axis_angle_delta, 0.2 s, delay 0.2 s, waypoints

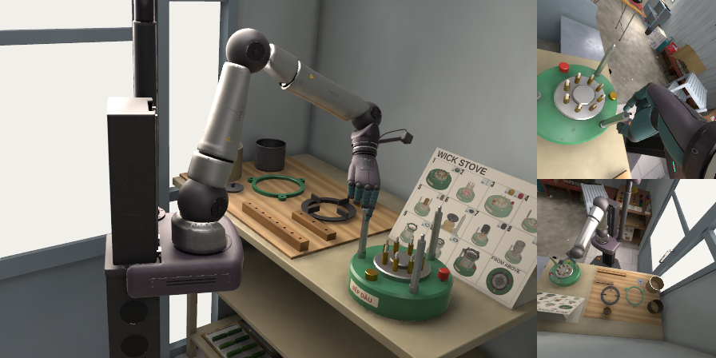R 459 -17 196, 0 0 -100, -28 -96 0, 13, tips 15 26 124, 15 66 125, 6 43 65, -10 42 57, -21 39 53. Base. Camera -98 -1204 776, 23 90 -37, 97 -22 6

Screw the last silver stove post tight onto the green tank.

position: 0.0 0.0 0.0; rotation: 0.00 0.00 1.00 58.7; gripper: 1.4; thumb: 0.0 0.0 0.0; index: -0.1 0.1 0.0; middle: 0.0 0.0 0.8; ring: 0.0 -0.3 0.6; little: 0.0 0.0 0.5
base: 0.0 0.0 -0.1
